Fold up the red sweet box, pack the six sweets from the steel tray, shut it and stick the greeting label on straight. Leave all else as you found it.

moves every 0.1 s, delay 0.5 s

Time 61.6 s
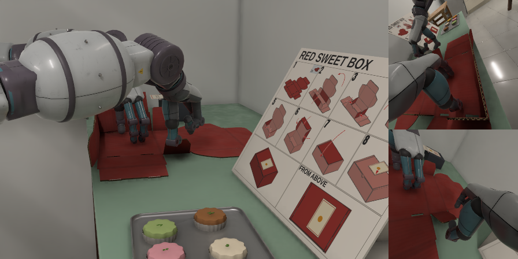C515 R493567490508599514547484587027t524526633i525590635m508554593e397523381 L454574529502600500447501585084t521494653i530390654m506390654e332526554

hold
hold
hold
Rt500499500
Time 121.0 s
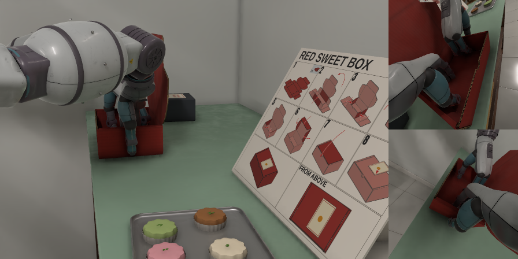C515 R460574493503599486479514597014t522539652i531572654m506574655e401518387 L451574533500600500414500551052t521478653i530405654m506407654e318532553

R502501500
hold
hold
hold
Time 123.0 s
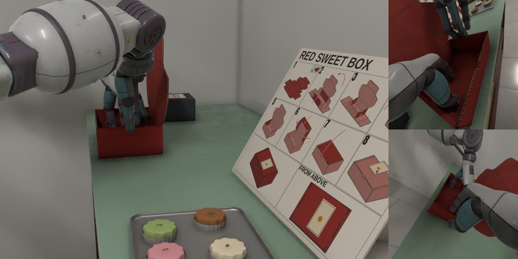C515 R460558488501600501479499598024t521535653i530580654m506578652e401519376 L450574533501600500414501551052t521478653i530404654m505406654e318532553

R502511498i500503501
R502503499i500504501m500508505 Lt501497500
R501493499
R501484501498500501500i500501500m499507504
R502478502i500499500m499502501
R502485502i500498500m500496498
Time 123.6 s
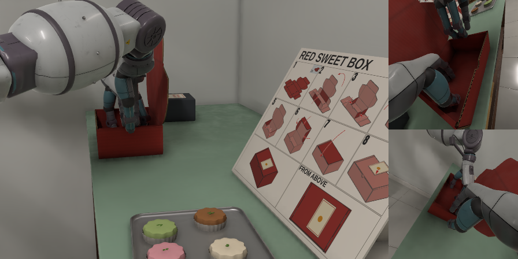C515 R460558488501600502479498598024t521535654i530580654m506579652e401519376 L450574533501600500414501551052t521477653i530404654m505406654e318532553

Rm500495497 Lt500497500
hold
hold
Li500502500
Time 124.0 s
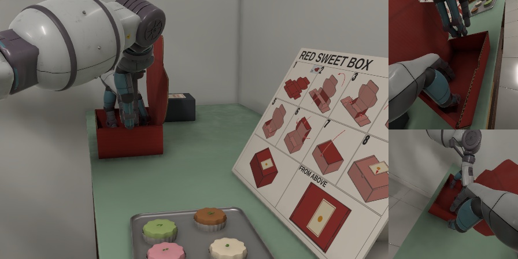C515 R460554487500600500479500598030t521535654i530583655m506586657e402518376 L451574533500600500414500551052t521478653i530404654m505407654e318533553

hold
R501503501
R501504501
Lt500498500
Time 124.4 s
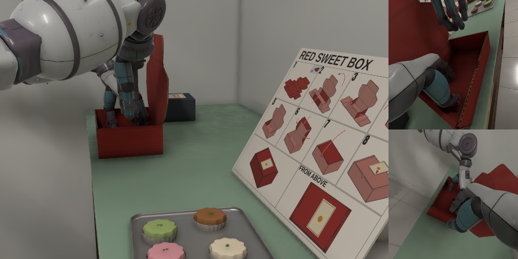C515 R460550487500600500479500598027t521535653i530581655m505582655e403516376 L451574533500600500414500551052t521478653i530405654m506407654e318532553

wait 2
R501514501
R501524501
R501525500
R502518500
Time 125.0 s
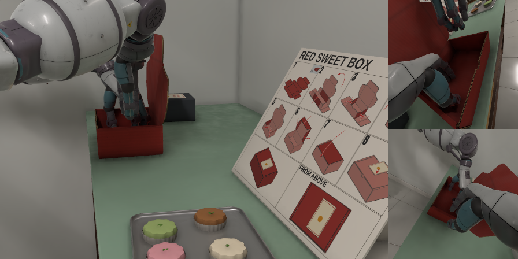C515 R460550487500600500479500598026t521535653i530581655m505582655e403516376 L451574533500600500414500551052t521478653i530405654m506407654e318532553

R502515501
R502517500i500500499m500501501
R502517498m500503503
R502517497 Lt500497500
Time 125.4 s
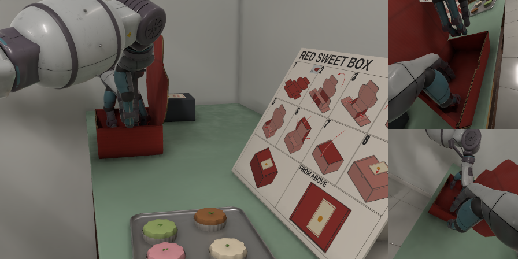C515 R460556487500600500479500598026t521535653i530581655m505582655e402518376 L451574533500600500414500551052t521478653i530405654m506407654e318532553

R502516497m500505505 Li500503500
Rm500506505
Ri500501501m500507506 Lt501497500i500504500
Rm500508506
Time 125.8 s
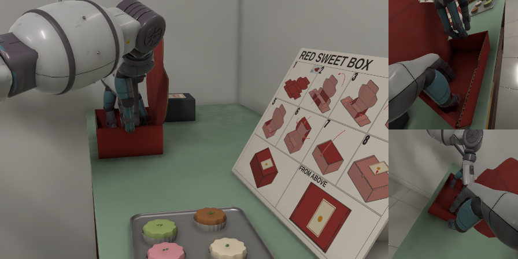C515 R460558488501600502479499598024t521535653i530580654m506578651e401519377 L450574533501600500414501551052t521478653i530404654m505406654e318532553

R502514497m500509507
R502505497i500499500m500510507
R502494497m500511508
R502485499m500510506
R502479501m500507503
R502484502m500497498
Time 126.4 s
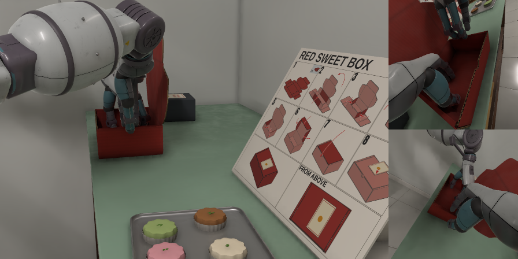C515 R460558488501600502479498598024t521535653i530582655m506577651e400519377 L450574533501600500414501551052t521477653i530404654m505406654e318532553

R501495501m500494496 Li500502500
Rm500494496 Lt500497500
hold
R501505501
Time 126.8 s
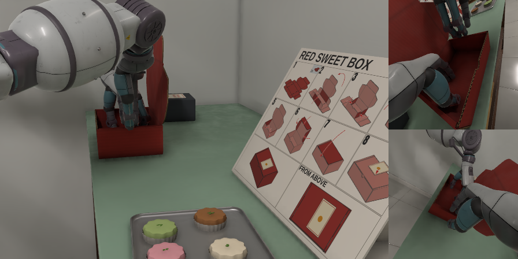C515 R460555487500600501479499598029t521535653i530581655m506587659e401518376 L451574533500600500414500551052t521478653i530405654m505407654e318533553

R501513500
R502521499
R502522499
R502519500
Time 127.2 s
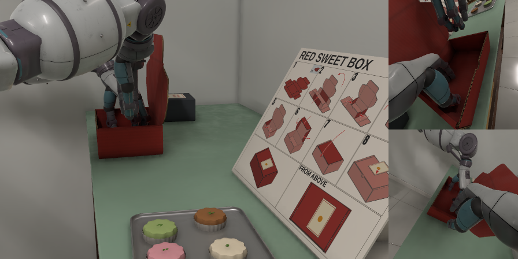C515 R460550487500600500479500598027t521535653i530581655m506583655e403516376 L451574533500600500414501551052t521478653i530405654m506407654e318532553

R502516501
R501516500
R501519499i500501500 Lt500498500
R502521498
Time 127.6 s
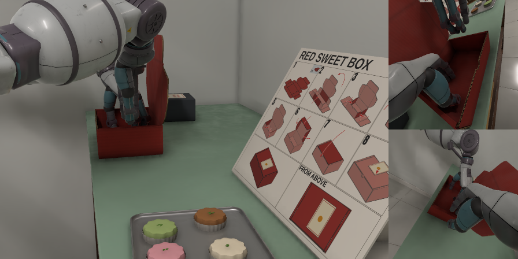C515 R460554487500600500479500598026t521535653i530581655m506582655e402517376 L451574533500600500414500551052t521478653i530405654m506407654e318532553

R502521497i500503501m499503503 Lt500498500
R502521497i500504501m499504503
Ri500505502m499505504 Lt501497500
Ri500506502m500506504 Li500504500
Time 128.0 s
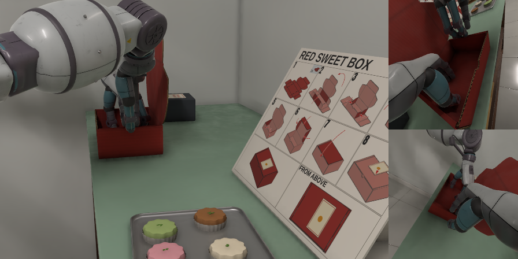C515 R460558487500600501479499598024t521535653i530579654m506580653e401519377 L450574533501600500414501551052t521478653i530404654m505406654e318532553

Rm500507505
Ri500507502 Lt501497500
R502519497i500508502m499508505
R502509498i500508503
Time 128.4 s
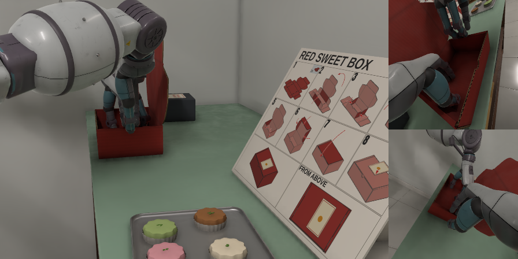C515 R460558488500600503479497598023t521535653i530578653m506578652e400519377 L450574533501600500414501551052t521477653i530404654m505406654e318532553

R502497498i500508503m499509506
R503485499i500501500e508490497
R502477502i500496498m500507503
R502482502i500495499m501497498
Rm501494497 Lt500497500i500502500
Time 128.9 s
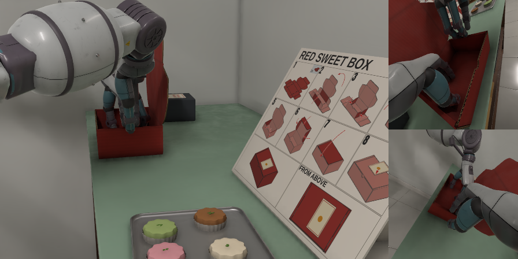C515 R460558487500600503479497598025t521535653i530582655m506579653e400519376 L450574533501600500414501551052t521477653i530403654m505406654e318532553

Ri500499500m500495497
R502503501m500497498
R502503500500501500500t500502500i500498500m500497499
R504503494504507500500t500503499i500496499
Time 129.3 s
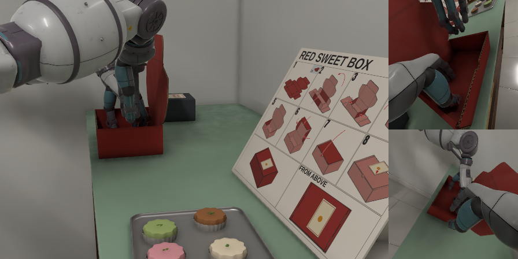C515 R460550487501600500479500598030t521535653i530583655m505588658e403517375 L451574533500600500414501551052t521478653i530405654m506407654e318533553

R507503486508512500500t500501500i500498500m500499500 Lt500498500
R508504481510514499500m500499500
R508503482510515499500
R508503483510515499500
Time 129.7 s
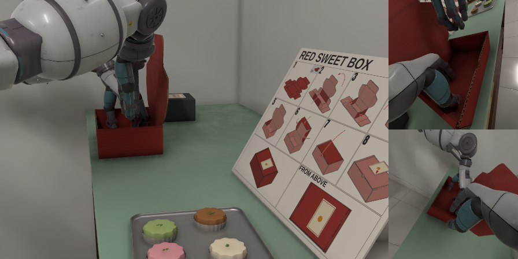C515 R461550487500600500479500598026t521535654i530581655m506581654e403516375 L451574533500600500414500551052t521478653i530405654m506407654e318532553

R508503484510514498500
R508503483510514498500
R508503483510515499500
R508503483510515499500 Lt500497500
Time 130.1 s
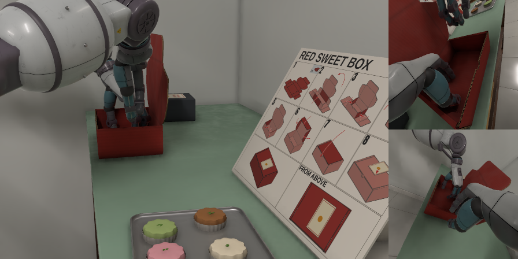C515 R463550481502599511496489599023t521536653i530579655m506579654e398520367 L451574533500600500414500551052t521478653i530405654m506407654e318532553

R508504484510514498500
R513504487508514498500
R519505492507513499500
R528506500505511499500
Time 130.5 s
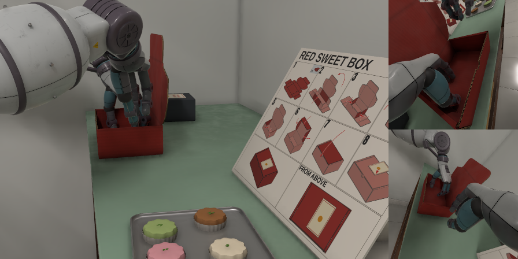C515 R466549474508597525518474595023t521536653i530579655m506579654e388527357 L451574533500600500414500551052t521478653i530405654m506407654e318532553

R533508508503509499500
R531507517501506500500
R525507524499504500500
R514506531499503500500
